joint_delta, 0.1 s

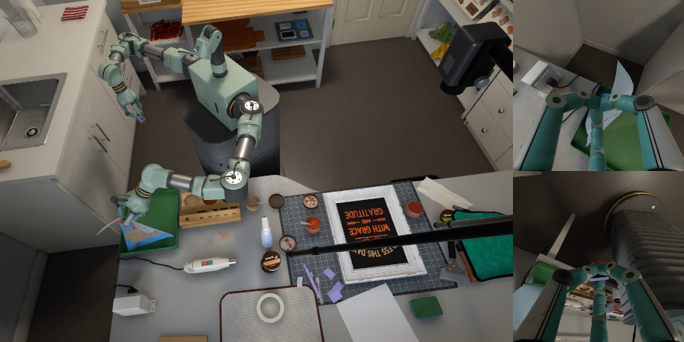R joints 102 70 -87 124 -97 101 48, 369 -262 199, -3 34 -94, -91 38 17, 1, tips 0 -8 146, 7 1 146, -9 7 147. L joints 101 46 -93 100 -139 72 -25, 674 224 250, 73 -11 -67, 21 -90 38, 0, tips 0 7 132, 7 0 132, -4 -5 132. Torso joints 264. Base. Camera 542 931 1280, -30 -44 -84, -76 65 -7

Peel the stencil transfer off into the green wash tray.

R500500500500500500500499t500511494i485495492m515489490 L500491485555466552554505t500488490i482506485m516512484 B500500500
